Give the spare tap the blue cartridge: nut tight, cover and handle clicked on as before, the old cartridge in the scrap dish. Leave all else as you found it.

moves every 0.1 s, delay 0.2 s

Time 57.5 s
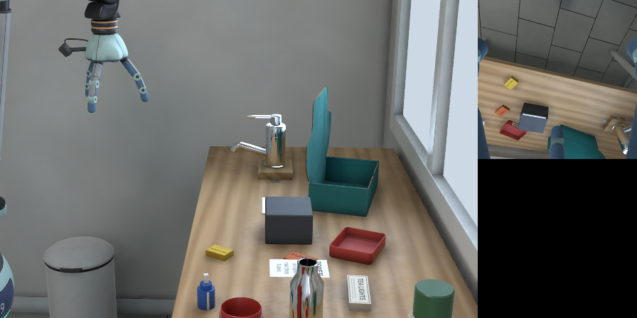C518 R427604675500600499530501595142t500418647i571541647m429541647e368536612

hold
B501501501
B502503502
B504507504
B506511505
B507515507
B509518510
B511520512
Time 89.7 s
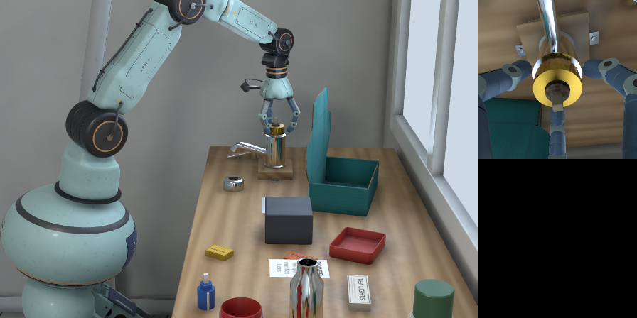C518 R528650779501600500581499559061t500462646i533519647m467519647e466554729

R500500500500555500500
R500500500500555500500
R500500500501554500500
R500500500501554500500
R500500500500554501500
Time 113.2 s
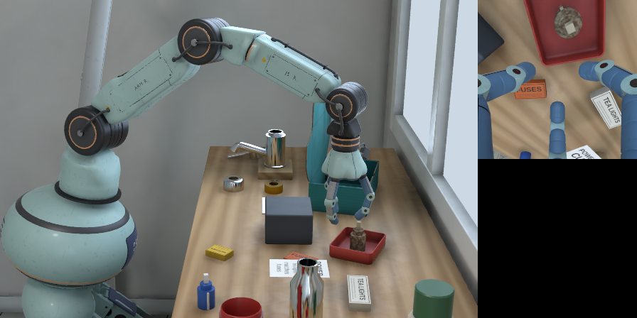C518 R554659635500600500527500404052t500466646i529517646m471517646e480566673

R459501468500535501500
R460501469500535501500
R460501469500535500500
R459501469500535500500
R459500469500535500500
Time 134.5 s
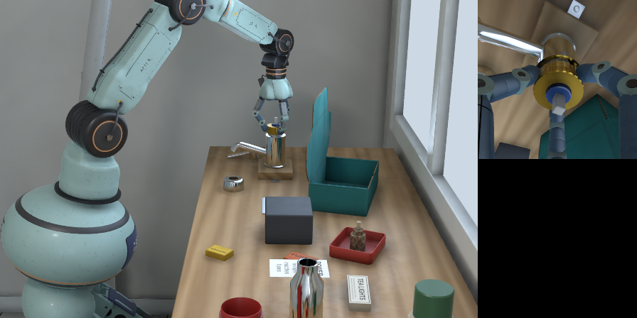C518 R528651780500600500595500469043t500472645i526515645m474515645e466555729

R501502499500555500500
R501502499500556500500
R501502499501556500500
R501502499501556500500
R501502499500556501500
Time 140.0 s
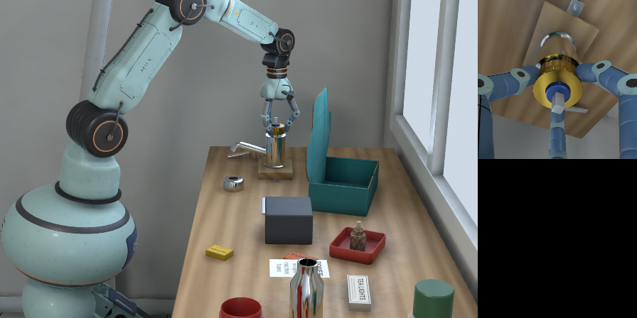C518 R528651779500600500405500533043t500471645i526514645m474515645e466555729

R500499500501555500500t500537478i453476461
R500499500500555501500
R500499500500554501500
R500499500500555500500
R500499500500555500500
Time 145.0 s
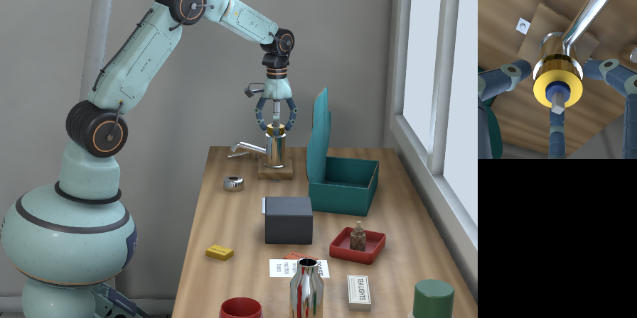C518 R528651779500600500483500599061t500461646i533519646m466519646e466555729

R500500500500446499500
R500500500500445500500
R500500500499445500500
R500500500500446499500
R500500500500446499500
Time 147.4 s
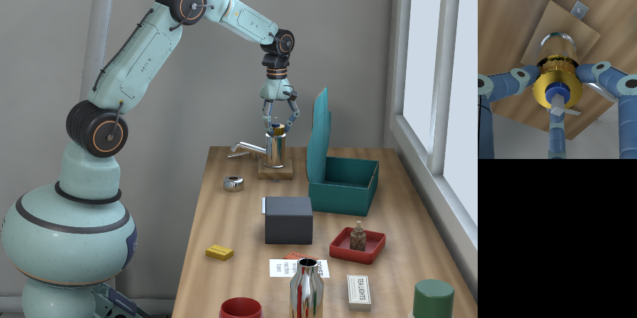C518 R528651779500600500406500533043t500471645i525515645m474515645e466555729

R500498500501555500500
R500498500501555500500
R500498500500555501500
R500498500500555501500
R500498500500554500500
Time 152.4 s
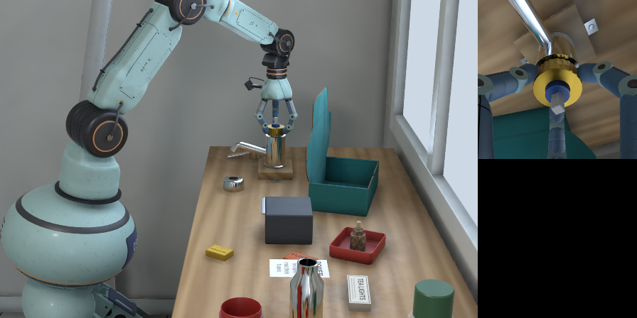C518 R528651779500600500587500549044t500470646i526516646m474514646e466554729

R500499500500504500500t500537478i456474464m545476463
R500499500500521500500t500536479i456474465m545476464
R500499500500539500500
R500499500500547501500
R501499500500548501500
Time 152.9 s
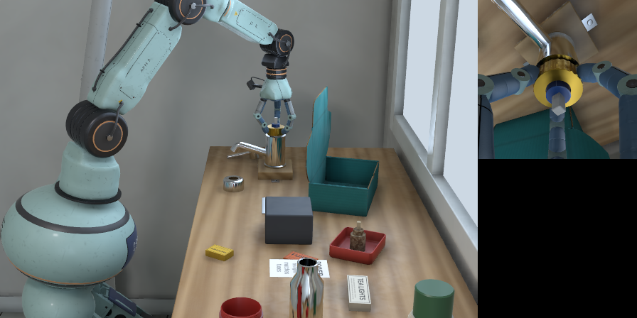C518 R528651779500600500598500520043t500471645i526515646m475514646e466554729

R501499500500548500500
R500499500500549500500
R501499500501549500500
R501499500501549500500t500535480i456475465m544476465
R501499500500549500500
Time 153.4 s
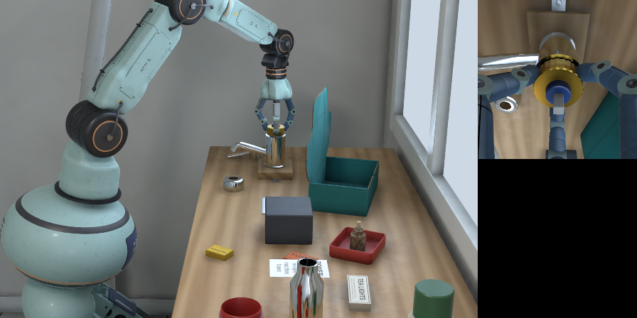C518 R528651779500600500575500434043t500471645i527514646m475515645e466554729

R501499500500547501500i455477465m543475466
R501499499501533500500
R501499499501519500500
R501499499500513500500
R501499499500512500500
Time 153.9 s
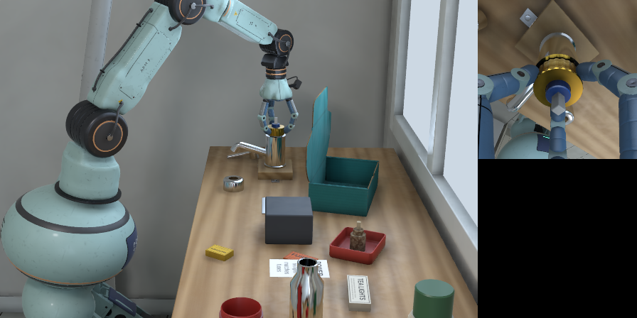C518 R528651780500600500516500401043t500471645i528514646m476515645e466554729

R501499499501511500500
R501499499501510500500i453479466
R502499499500509500500
R502499499500508500500i452481465m540473466
R502499499500508500500
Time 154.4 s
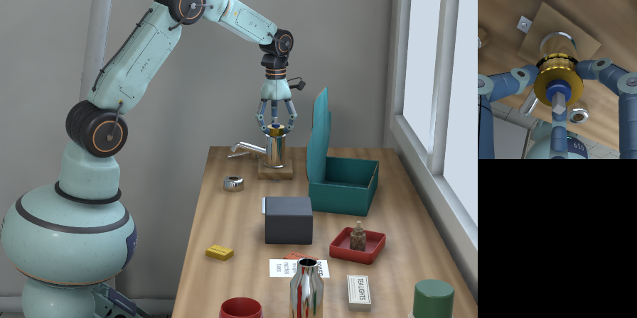C518 R528651780500600500496500400043t500471645i529512646m477517645e466554729

R502499499500507500500
R501499499501507500500m540471466
R501499499501507500500
R502499499500506500500
R502499499500506500500i452481465m538470466
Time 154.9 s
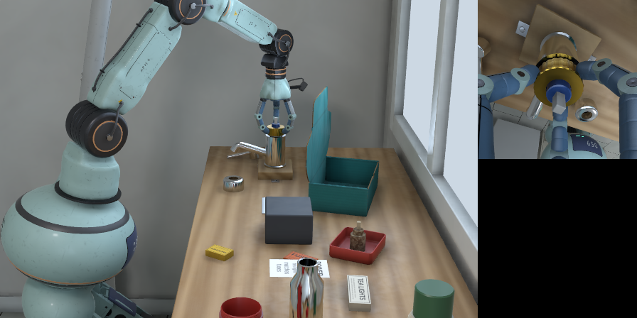C518 R528651780500600500486500401043t500471645i528514646m478517645e466554729

hold
hold
R502499499500498500500t500528487i462482477m533477478
R502499499500495500500t500510497i485494495m512490495
R501499499500496500500t500499500i501499500m500501500
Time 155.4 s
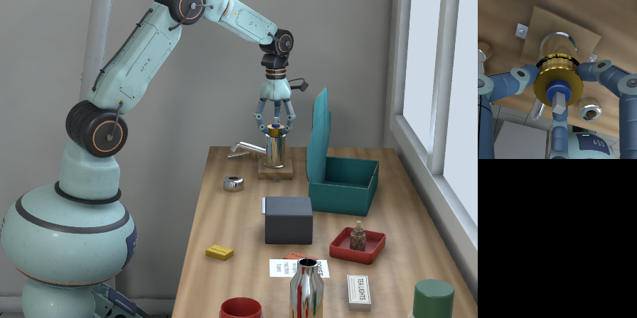C518 R528651780500600500484500401043t500471645i527515646m477517645e466555729

Rt500497500i503500500m499502500
R501500499t500496500i505501500m498503500
Rt500491500i508504500m491505500
Rt500490501m489504500
Rt500495500i503503500m492502500
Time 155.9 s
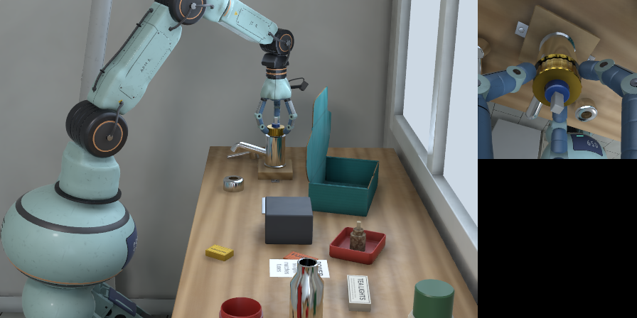C518 R528651779500600500488500401055t500464646i532517646m472520646e466554729

R500501500t500499500i501502500m497499500
hold
R500501500
hold
hold
hold
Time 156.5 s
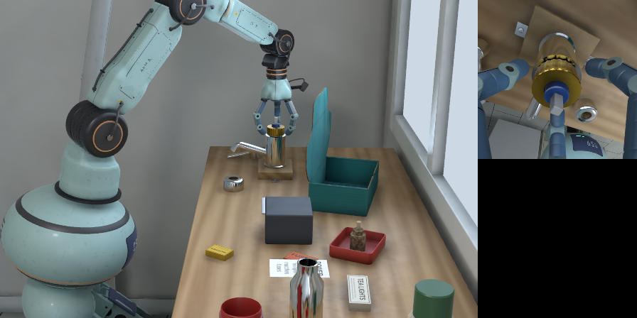C518 R528652779500600500488500401066t500459646i536520646m465521646e466555729

R500499500
R500496500t500495500i504503500m496502500
R500488500
R499479500500499500500m496502500
R498472499500496500500
R495468495500493500500
R487472485500489500500
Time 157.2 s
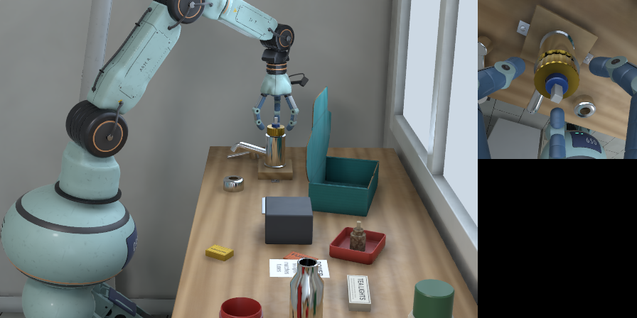C518 R528645779500600500489500401075t500454646i539523646m461522646e464552727

R478480476500486500500
R473489471500485500500
R471496469500485500500
R471503469499484500500
R471509470499483501500
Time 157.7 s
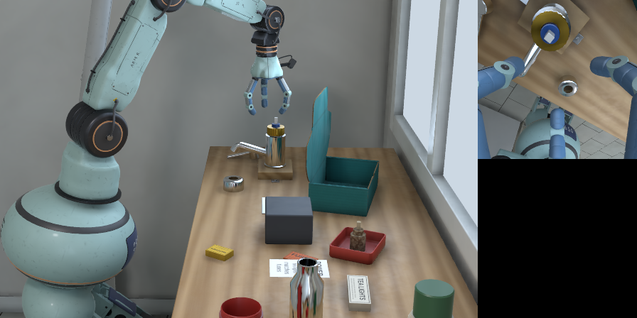C518 R518634768501600501513501401075t500454646i539523646m460523646e451543716

R473516472499483501500
R476523474499483500500
R481530478500483500500
R485536482500483500500
R489539488499483500500
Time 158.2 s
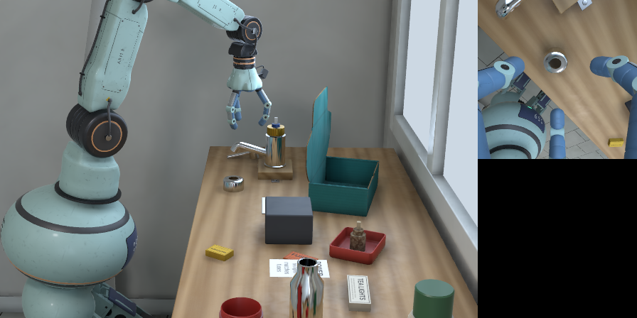C518 R503642753501600500544500410075t500454646i539523646m460523646e441538707

R492539492499484500500
R495536495500485500500
R497531497500485500500
R499525498500485500500
R500519499500487500500
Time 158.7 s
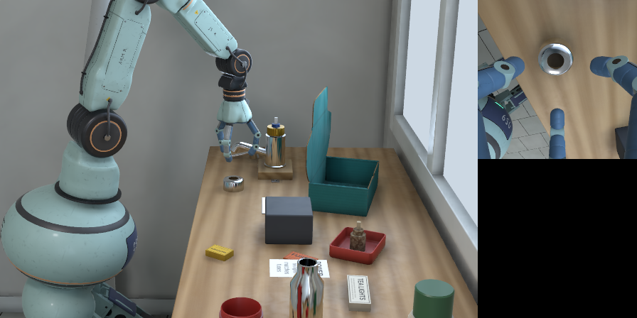C518 R498663747500600500570500428075t500454646i539523646m460523646e448541711

R500511500500492500500
hold
hold
hold
R499508500
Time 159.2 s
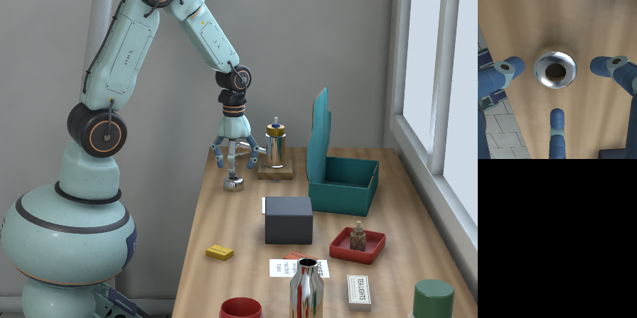C518 R498669747500600500580500440075t500454646i539523646m460523646e451542713

R498517500499501500500
R499520500
R500519500
R500515500
R500509500
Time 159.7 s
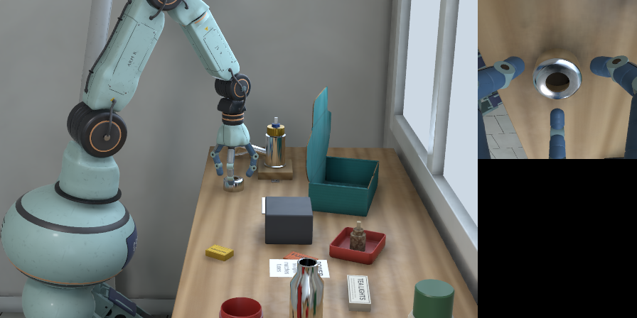C518 R497677747500600499580500439075t500454646i539523646m460523646e456545716

R500506500
R500505500t500506500i495497500m505497500
R500503500t500512500i490494500m510494500
R500502500t500512500i490494500m510494500
Rt500504500i497498500m503498500
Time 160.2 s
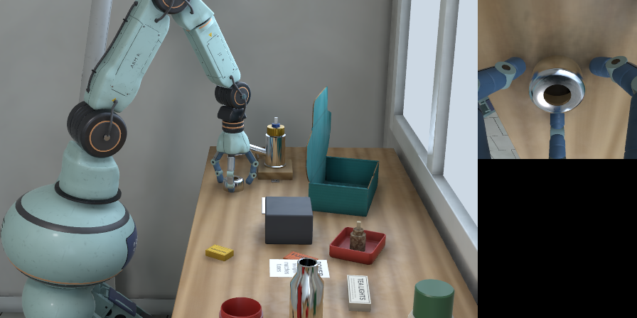C518 R497681747500600499580500439061t500462646i533519646m466519647e458546717

Rt500510498i486492496m514492496
Rt500526490i468481484m533481483
Rt500539478i454473466m546473465
Rt500540477i454474464m546474464
R500498500t500538479i455474467m544475467
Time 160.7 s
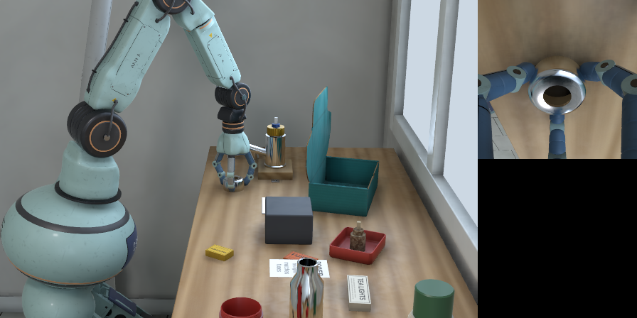C518 R497681747500600499580500439050t500467646i529517646m471516646e459547718

R500495500t500536481i456474468m543474469
R500488500500498500500t500535481i457473468
R500479500500495500500
R500470500500489500500t500535482i457474469m542475470
R501462501500483500500
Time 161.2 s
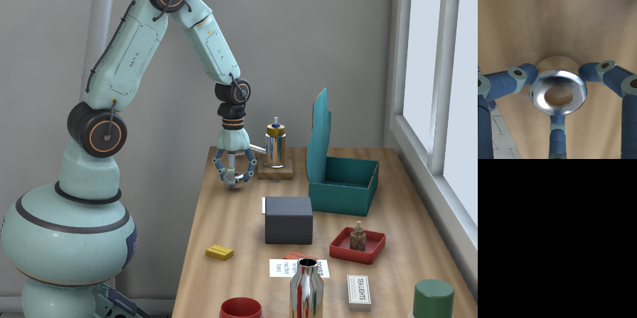C518 R497676747500600500582500442050t500468645i529517646m472517645e455544715

R503456504500479500500
R505451506500478501500
R508450509500477501500
R512452513500477500500
R517457518500476500500
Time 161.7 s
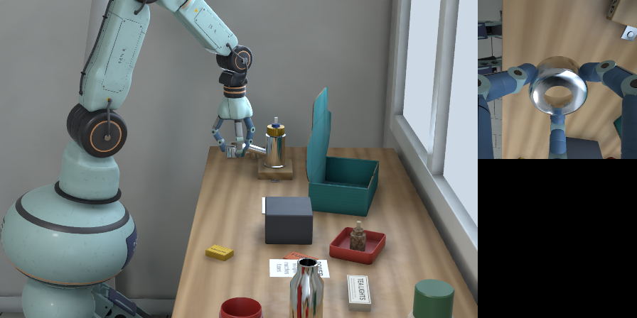C518 R500651749500600500597500477050t500468645i529518646m472517645e442538708

R522462523499476500500
R528472529499476500500
R532481533500476500500
R534491536500477500500
R534500536500478500500
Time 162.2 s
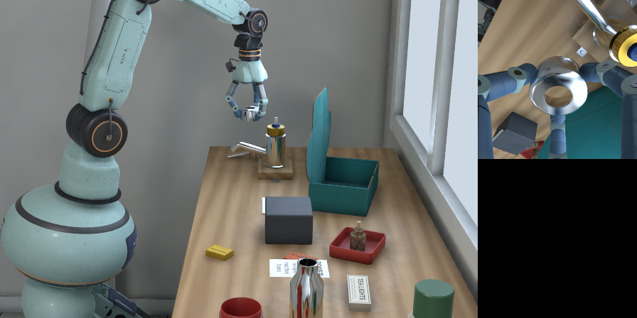C518 R513633763500600500597500523050t500468645i529518646m472517645e448541713

R532512533500478500500
R526522528501480499500
R516529517501485499500
R506530506500489499500
R501524500
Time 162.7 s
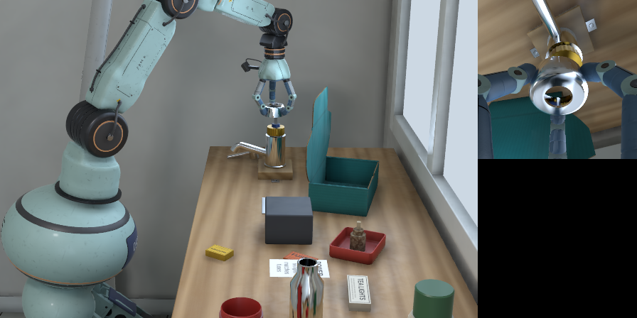C518 R528640779499600500582501557050t500468645i529518646m472517645e464552727

R500517500
R500512500
R500509500t500534482i458473469
R500508500
R500507500
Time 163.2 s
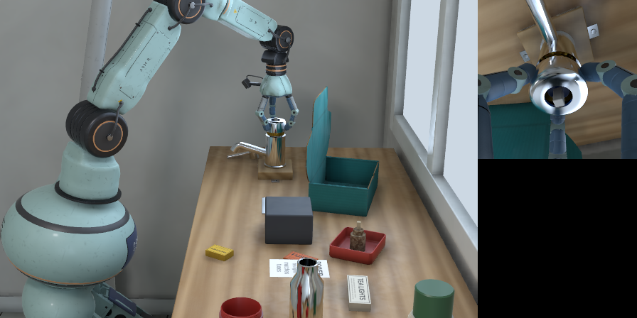C518 R528650779500600499579500561050t500468645i529517646m472517645e466554729

R500504499
hold
Rt500535482i457473468m542474470
hold
R500500500
R500502500
R500505500
R500507500
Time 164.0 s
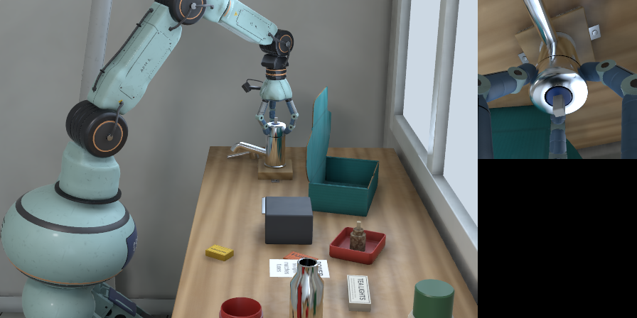C518 R528652779500600500579500561050t500468645i529517646m472517645e466555729

R500509500
R500512500
R500513500t500535481i457475469m543475469
R500513500
Rt500536481i456474468m543474468
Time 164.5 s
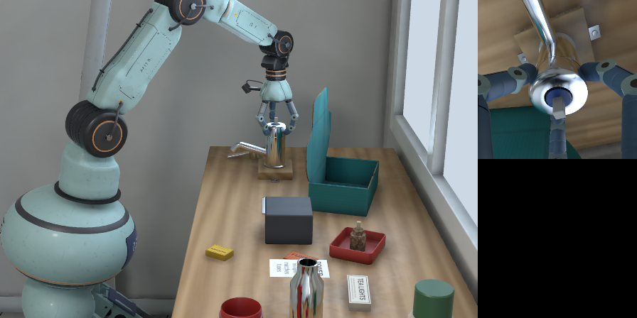C518 R528653779501600500579499561050t500468645i529517645m472517645e467555729

Rt500537479i454473465m545473465
Rt500538479m545472464
Ri454472464
R500508500
R500503500
R500500500
R500497500500500500500
R500496500
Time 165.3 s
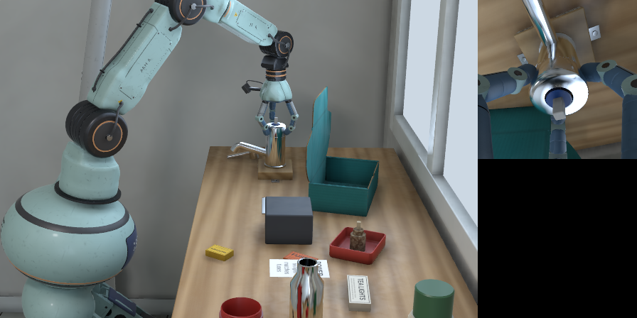C518 R528652779500600500579500561050t500468644i529518645m472517645e466555729

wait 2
R500498499t500521492i472484487m527484487
R500500499t500501500i499500500m501500500
Rt500498500i501501500m498501500
Rt500496500i503502500m497501500
Rt500491500i507504500m492504500
Rt500489501i508504500m491504500
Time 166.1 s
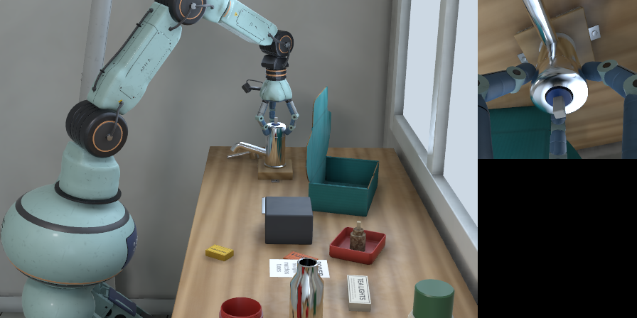C518 R528652779500600500579500561055t500466645i532519646m470519646e466554729

Rt500493501
R500499501t500497501i503501501m497501501
R500496501
R500488500
R499479500
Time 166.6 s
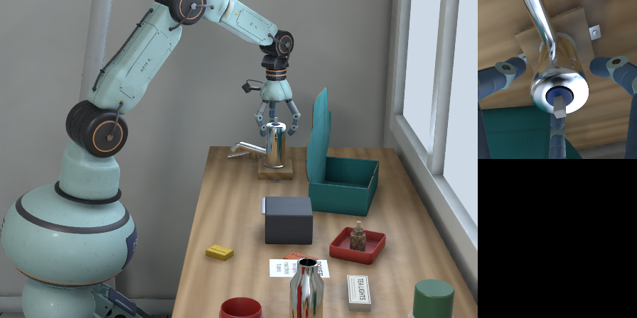C518 R528652779500600500579500561074t500456646i540523646m461523646e466554729

R497470503500498499500
R496465508499496498500t500505500i496497500m504497500
R489469522498494498500i491495500
R482479538498493497500t500505500i495497500m505497500
R479494546498493496500t500505500i495497500m505497500
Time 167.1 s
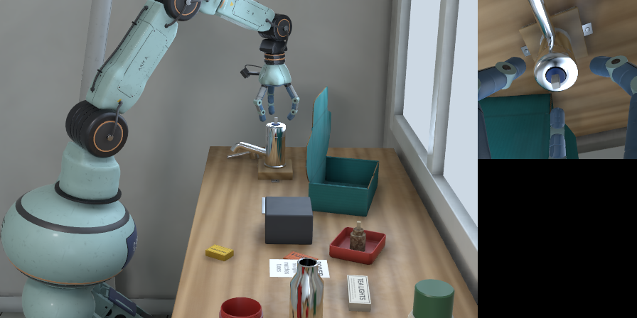C518 R527637782503600499577498564070t500458646i538522647m463521647e462551728

R478508547498493496500t500505500i497498500m505498500
R480522542498492496500t500508498i489493497m510494497
R483533536498492496500t500502500i498499500m502499500
R487543528498492496500
R491549520498492496500t500498501
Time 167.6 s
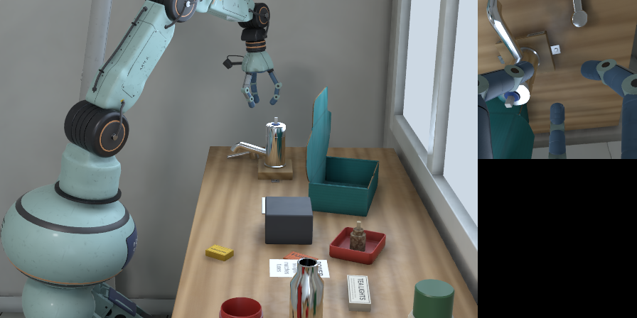C518 R516640805510599496566496575049t500467646i527515646m472516646e460556742

R494548512498492497500
R496544507498492497500
R499535503498493496500
R499527501498494497500
R499515500498496498500
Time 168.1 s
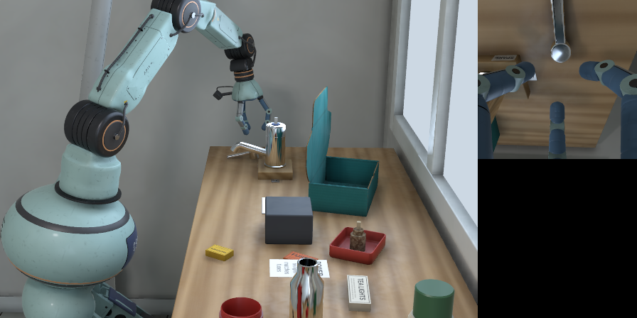C518 R512665813518598493554496584053t500465646i530517647m470517647e462565751

hold
R500500500
hold
R501501500
R502506500
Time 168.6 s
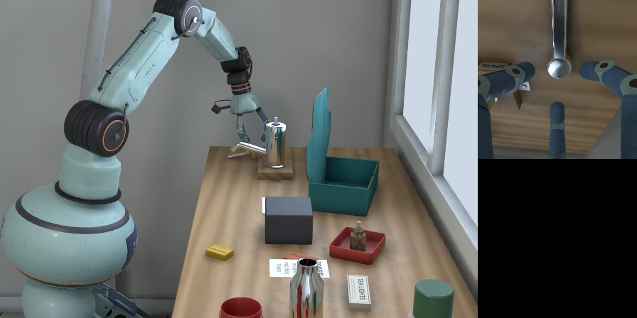C518 R512670813520598492550497587053t500465646i530517647m470517647e462566753

R504513500501499500500
R505518500
R504519499
R502514499500501500500
R501508499
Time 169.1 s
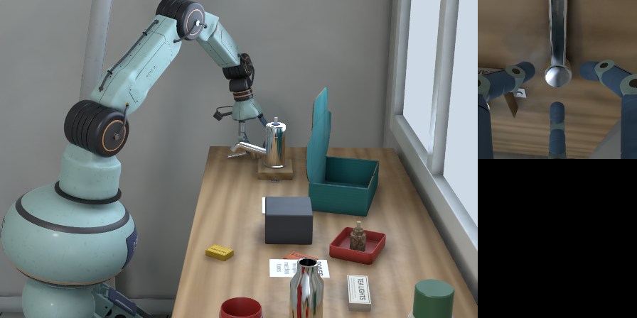C518 R514677813520598493549496587053t500465646i530517647m470517647e465569755

R501505500
R501505500t500504500i495497500m505497500
R501503500t500512500i489494500m511494500
R501502500i489494500m511494500
Rt500512500i490494499m510494499
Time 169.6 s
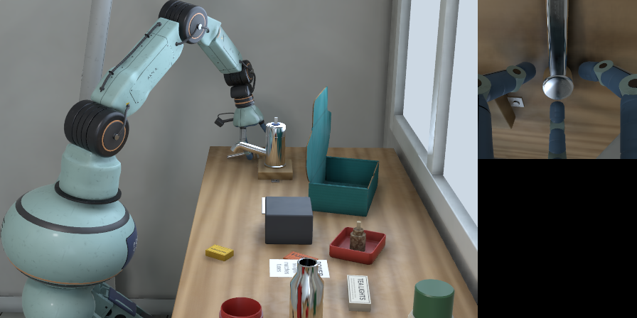C518 R514681813520598492550496587044t500470647i526515647m474515647e466571756

R500500500t500509496i487493494m513493494
Rt500521489i473484482m526485483
Rt500526484i467479474m531482476
Ri468480476m529484479
R500498500t500526485i468479475m530483478
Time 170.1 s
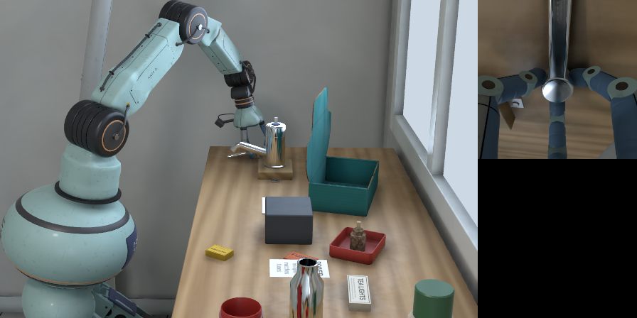C518 R514681813520598492550496587024t500479645i517511646m484509644e466571756

R500496500t500527484i467478473m530483477
R500488500500500501500
R500479500
R500469499501501502500
R500461498502502503500t500530481i464476468m534481472
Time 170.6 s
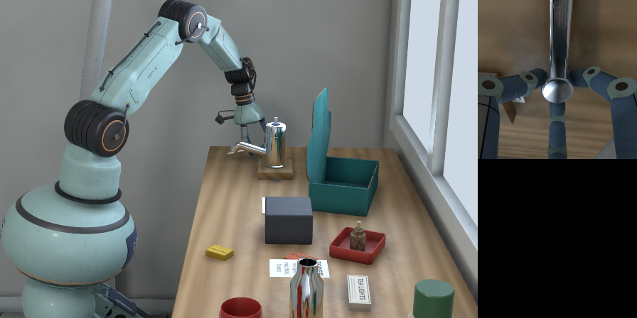C518 R515676813520598492550497587023t500479645i517511646m485509644e465569754

R502455495502502504500t500533477i461474462m537479466
R503450493502502504500t500536474i458472456m540477461
R505448489502502504500
R507449484501502504500
R510455477501502505500
